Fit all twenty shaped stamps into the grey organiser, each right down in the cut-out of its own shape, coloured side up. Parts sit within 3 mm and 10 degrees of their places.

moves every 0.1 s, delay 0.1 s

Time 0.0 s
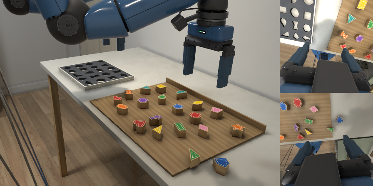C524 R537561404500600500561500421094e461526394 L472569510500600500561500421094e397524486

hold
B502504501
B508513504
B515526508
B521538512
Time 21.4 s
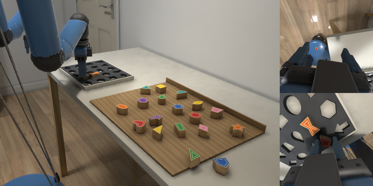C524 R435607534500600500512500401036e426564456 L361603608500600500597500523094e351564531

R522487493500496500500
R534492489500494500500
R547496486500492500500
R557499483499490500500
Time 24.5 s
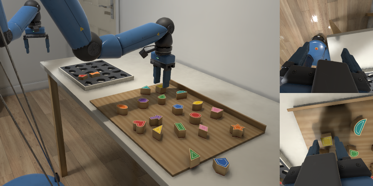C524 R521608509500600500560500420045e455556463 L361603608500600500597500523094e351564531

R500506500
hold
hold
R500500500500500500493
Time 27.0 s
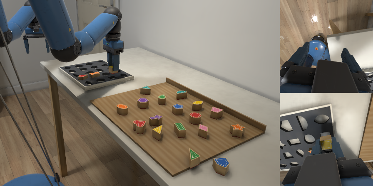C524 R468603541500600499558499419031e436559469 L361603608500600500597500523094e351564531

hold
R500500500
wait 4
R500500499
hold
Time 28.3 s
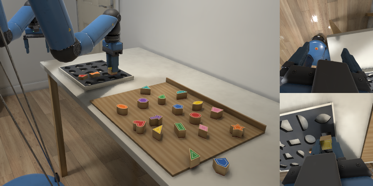C524 R468605541500600500558500418031e436560469 L361603608500600500597500523094e351564531

R500510500
R500509500
R500509500
R500507500
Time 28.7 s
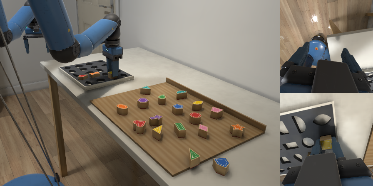C524 R468610541500600500558500418031e436560468 L361603608500600500597500523094e351564531

R500506500501501500500
hold
hold
hold
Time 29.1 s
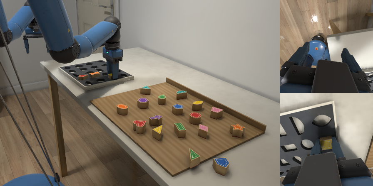C524 R468612541500600500557500418031e436560468 L361603608500600500597500523094e351564531

R500500500500500500506
hold
hold
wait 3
R500490500
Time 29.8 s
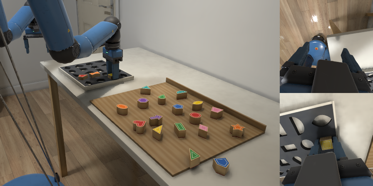C524 R468612541500600500557500418037e436560468 L361603608500600500597500523094e351564531

R500481499
R502479496500499500500
R505482490500498500513
R510488479499495500500
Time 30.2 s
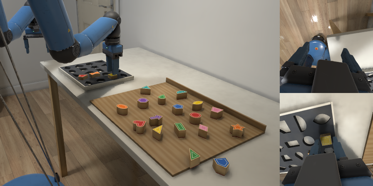C524 R468606540500600501557501418037e436560468 L361603608500600500597500523094e351564531

R516493468499493500500
R522497456500491500500
R527499447500489500500
R529500443500488500500
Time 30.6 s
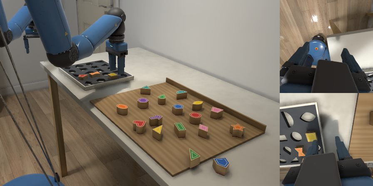C524 R475602527500600500565500424050e435562460 L361604608500600500597500523094e351564531

R529500443499488500500
R529500443499489499500
R529501443499489499500
R528501445499488499500
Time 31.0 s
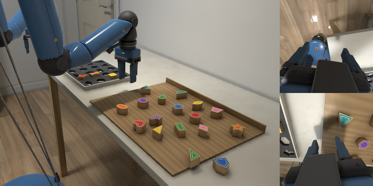C524 R488602502500600501578501437050e432564448 L361603608500600500597500523094e351564531

R526500449499489500500
R521502457499491500500
R517505467499493499500
R511506480499496499500
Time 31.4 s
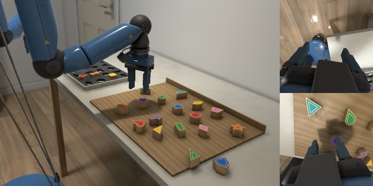C524 R498602480499600501587501451050e431565444 L361603608500600500597500523094e351564531

R506505489
R503503495500499500500
R501501499
hold
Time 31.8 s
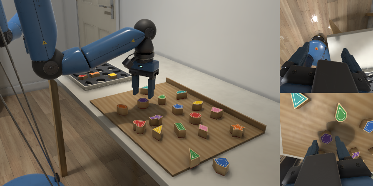C524 R502604473500600500589501454050e430565443 L361603608500600500597500523094e351564531

hold
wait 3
R500500501
hold
hold
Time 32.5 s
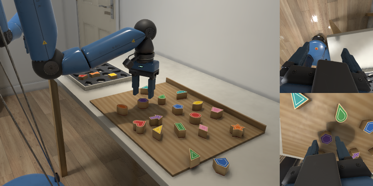C524 R502604474500600500589500454050e430565443 L361603608500600500597500523094e351564531

hold
R500505500
R500511499
R500514499
R500514500499500500491
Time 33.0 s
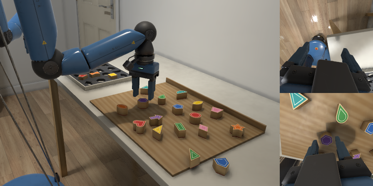C524 R502607474500600500589500454050e430565443 L361603608500600500597500523094e351564531

R500511500
R499506500
R499503500
R500501500
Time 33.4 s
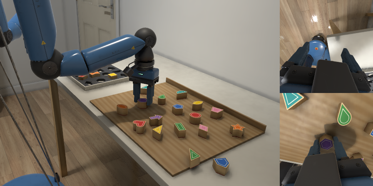C524 R502611474500600499589500454041e429565443 L361603608500600500597500523094e351564531

hold
R500499500501500500492
hold
hold
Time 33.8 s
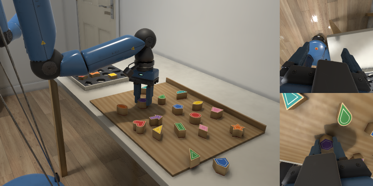C524 R502612474500600500589500454036e429565443 L361603608500600500597500523094e351564531

hold
R500491500
R499482500
R498476503
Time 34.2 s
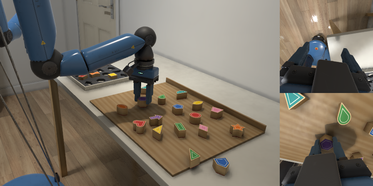C524 R502609474500600500589500454036e429565443 L361603608500600500597500523094e351564531

R494476508
R486482518
R478490528
R470496538500499500500
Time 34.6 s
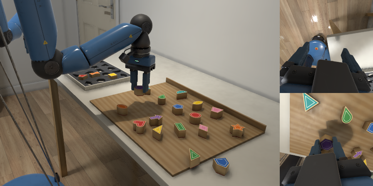C524 R497600480500600500589500454036e430565443 L361603608500600500597500523094e351564531

R464499546
R460500549500499500500
R460501549500498500500
R461501549
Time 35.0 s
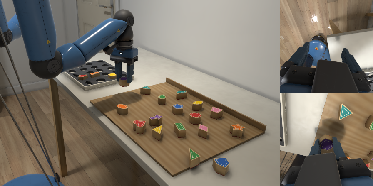C524 R481600500501600499590499456036e428565444 L361603608500600500597500523094e351564531

R461500550501499501500
R463500548501499501500
R466500544
R472502536501499501500
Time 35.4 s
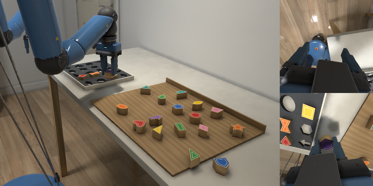C524 R465600520501600499591499458036e430564451 L361603608500600500597500523094e351564531

R478504528
R485506518
R492506511
R496505506
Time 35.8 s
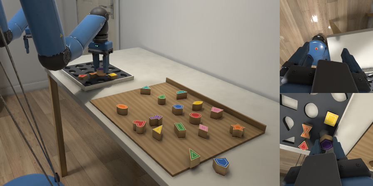C524 R456602531500600500591500458036e430563458 L361603608500600500597500523094e351564531

hold
hold
R500500500
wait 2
R500506500
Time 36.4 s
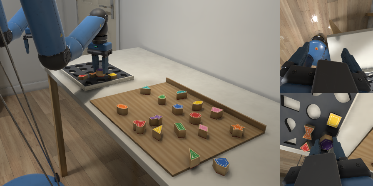C524 R455603532500600500591500458036e430563459 L361603608500600500597500523094e351564531

R500511499
R500512499
R500510500
R500509500
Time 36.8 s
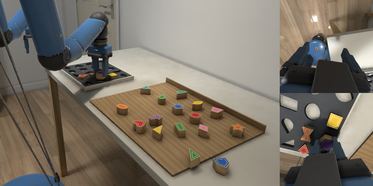C524 R455607532500600500591500458036e430563458 L361603608500600500597500523094e351564531

R500508500
R500507500
R500506500
hold
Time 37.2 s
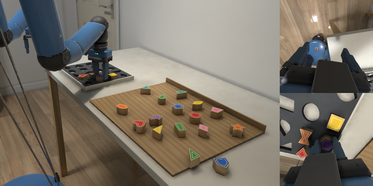C524 R455611532500600500591500458036e430563457 L361603608500600500597500523094e351564531

R500501499
hold
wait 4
R499500499
hold
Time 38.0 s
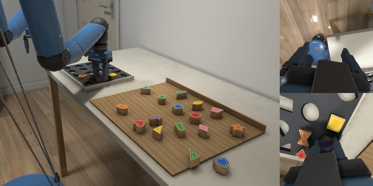C524 R455612532500600500591500458036e429563457 L361603608500600500597500523094e351564531

hold
hold
R500500500500500500505
hold
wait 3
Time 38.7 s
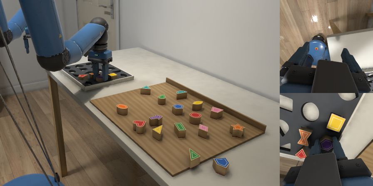C524 R455612532500600500591500458038e429563457 L361603608500600500597500523094e351564531

R500500500
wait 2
R500491500
R500482499
R502479496500498500500
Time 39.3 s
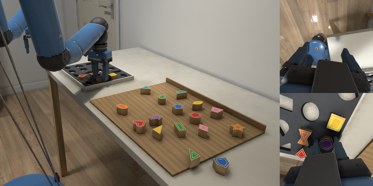C524 R455611532500600500591500458041e429563457 L361603608500600500597500523094e351564531

R504482490500494500503
R508487478500488500500
R513492466499481500500
R519496453500474500500
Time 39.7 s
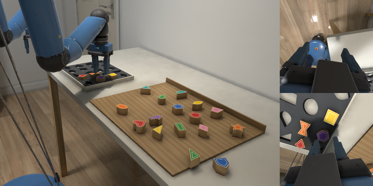C524 R457603527500600500595500468041e429564454 L361604608500600500597500523094e351564531

R523499443500469500500
R523500439500467499500
R523500439499467499500
R524501439499467499500
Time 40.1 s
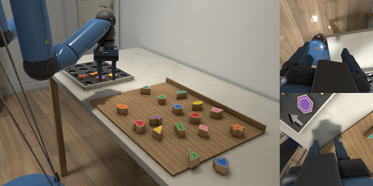C524 R466602504500600501599500512044e423565440 L361603608500600500597500523094e351564531

R524501440499467499500
R523500442499468499500
R522500446499470499500
R519503455499475499500
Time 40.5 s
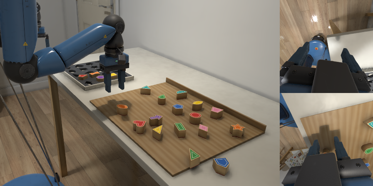C524 R477602477500600501582500558044e413564433 L361603608500600500597500523094e351564531

R514505465499481499500
R509506477499488500500
R505505488499493500500
R503503495
